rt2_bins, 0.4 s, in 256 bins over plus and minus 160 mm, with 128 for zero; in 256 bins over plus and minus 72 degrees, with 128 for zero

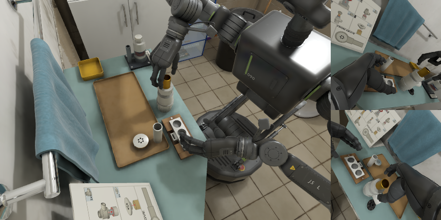R 441 -178 936, 0 2 -100, 95 30 0, 68, tips 14 5 124, 24 88 125, 6 89 125, -10 41 62, -22 40 56. L 456 12 874, 0 -94 -34, -100 0 -1, 86, tips 15 4 124, 21 -97 126, 4 -97 125, -12 -97 122, -27 -97 106. Base. Camera 714 182 1392, -35 -45 -82, -82 57 4

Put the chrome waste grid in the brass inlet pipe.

0 170 150 149 127 128 133 79 128 129 128 128 128 128 128 128 128 128 127 130 127 128 129 128 128 128 128 128 128 27 128 128 128 128 128 128 128 128 128 128 128 128 128 128 128 128 128 128
